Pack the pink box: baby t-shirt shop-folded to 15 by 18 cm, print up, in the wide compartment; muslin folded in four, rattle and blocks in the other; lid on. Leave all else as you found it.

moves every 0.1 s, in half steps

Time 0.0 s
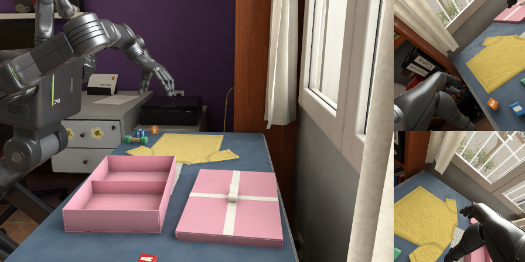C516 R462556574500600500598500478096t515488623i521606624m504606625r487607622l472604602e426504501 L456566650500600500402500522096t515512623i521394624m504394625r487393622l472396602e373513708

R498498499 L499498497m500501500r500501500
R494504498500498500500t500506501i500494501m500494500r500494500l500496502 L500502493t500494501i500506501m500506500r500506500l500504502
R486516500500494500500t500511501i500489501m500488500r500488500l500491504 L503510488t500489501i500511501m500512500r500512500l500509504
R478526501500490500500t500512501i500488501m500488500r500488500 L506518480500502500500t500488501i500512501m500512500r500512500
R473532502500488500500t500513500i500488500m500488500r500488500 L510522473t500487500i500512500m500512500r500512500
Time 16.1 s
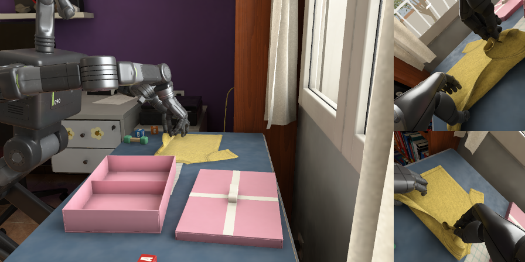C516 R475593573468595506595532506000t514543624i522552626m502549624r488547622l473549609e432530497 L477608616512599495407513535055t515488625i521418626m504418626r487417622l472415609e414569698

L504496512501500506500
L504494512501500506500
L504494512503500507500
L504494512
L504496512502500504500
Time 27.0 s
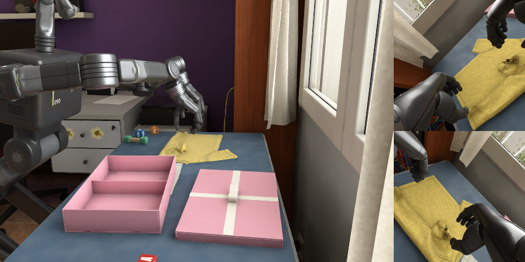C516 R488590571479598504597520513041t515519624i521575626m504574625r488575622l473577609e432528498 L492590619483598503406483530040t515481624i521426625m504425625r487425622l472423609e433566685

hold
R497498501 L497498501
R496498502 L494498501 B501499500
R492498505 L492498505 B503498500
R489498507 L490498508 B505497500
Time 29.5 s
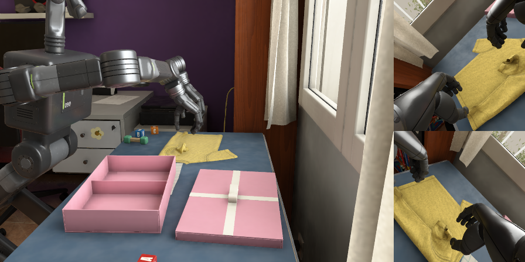C516 R489590571479598504597520513041t515519624i521575626m504574625r488575622l473577609e448526491 L492590620483598503406483530040t515481624i521426625m504425625r487425622l472423609e430556686

R494516498497502489500t500499500i500501500m500501500r500502500l500501500 L502498497t500501500i500499500m500499500r500499500l500499500
R490534501496502476500t500497500i500503500m500503500r500503500l500503500 L504498498t500505500i500495500m500495500r500495500l500495500
R486542503495502471500 L507498497499500497500
R489540503496502472500 L507498497
R490532501499502476500 L509498496499500497500
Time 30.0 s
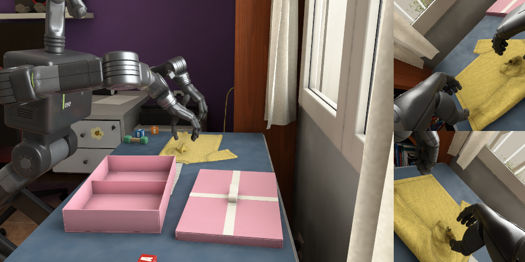C516 R487599571500600501599500511046t515516624i521577626m504577625r488577622l473580609e448528492 L494591619484599502406484530049t515485624i521421625m504421625r487420622l472418609e431557685

R495526497501502479500 L510500495
R496522495501502479500 L510500495499500497500
R498520496502502482500 L511498497500500496500
R507512497502502489500 L511498497
R515506495 L512498496499500497500
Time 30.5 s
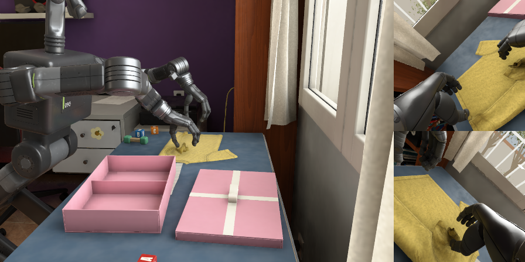C516 R489604571514599502599486509046t515516624i521577626m504577625r488577622l473580609e449532493 L498591618486599502406486530050t515485624i521421625m504420625r487420622l472418609e433559684

R521500492 L513500494499498497500
R522500491 L515500495500498496500
R521500492 L515500495500500496500
R521500492 L515498495
R521500492 L513498494498500496500
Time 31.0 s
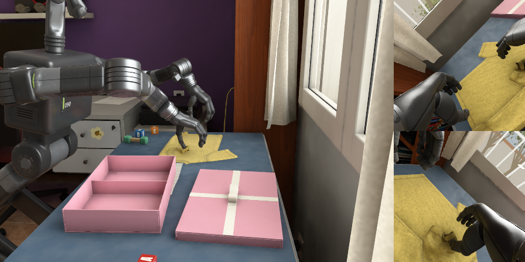C516 R495605569513599502599487509046t515516624i521577626m504577625r488577622l473580609e449532492 L502592617489599502405489529050t515485624i521421625m504420625r487420622l472418609e435561682

R522500491 L515498495499500494500
R522500491 L514500497
R522500491 L515500495500500496500
R522500491 L515500495
R522500491 L515498495499498497500
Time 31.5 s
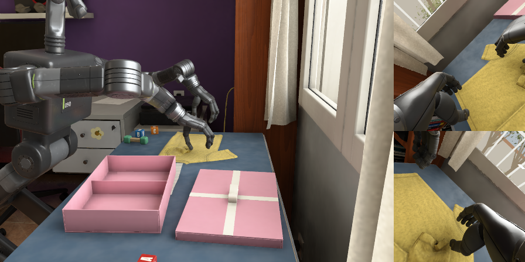C516 R502606567513599502599487509046t515516624i521577626m504577625r488577622l473580609e449533492 L507592617492600501405492529050t515485624i521421625m504420625r487420622l472418609e437562681

R522498491 L515498495499498497500
R523494493 L513500494499500494500
R523492493 L513500494
R525492494 L514500497500500496500
R530486493499496502500 L514498497
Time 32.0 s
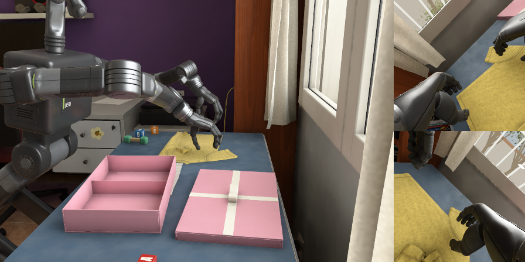C516 R508605565513599502599487510046t515516624i521577626m504577625r488577622l473580609e449534492 L511593616495600501404495529050t515485624i521421625m504420625r487420622l472418609e438564679

R536478495498492506500 L512500496499500497500
R541472495499490509500 L512498496499500497500
R541474495499490509500 L512500496499498497500
R536482495498490506500 L510498495500498496500
R532492494500492504500 L509498496500500496500
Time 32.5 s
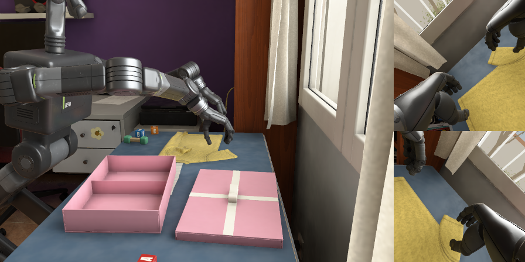C516 R519600564506600501598494518046t515516624i521577626m504577625r488577622l473580609e449532494 L515593615498600501404498528050t515485624i521421625m504420625r487420622l472418609e440565677

R529498492501492503500e503522507 L509498496
R529500492501490503500e503534507 L508498495499500497500
R530502490500490504500e502540508 L507498497
R529498492499492502500e501538513 L506498499
R516500493499494502500
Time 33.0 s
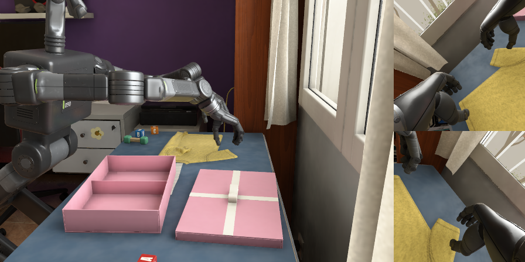C516 R527600563502600501596497526046t515516624i521577626m504577625r488577622l473580609e450540496 L517594614499600500404499528050t515485624i521421625m504420625r487420622l472418609e441566676

hold
hold
hold
R497502501t500503500i500497500m500497500r500497500l500497500
R497508501t500506500i500495500m500495500r500495500l500494500e501518503
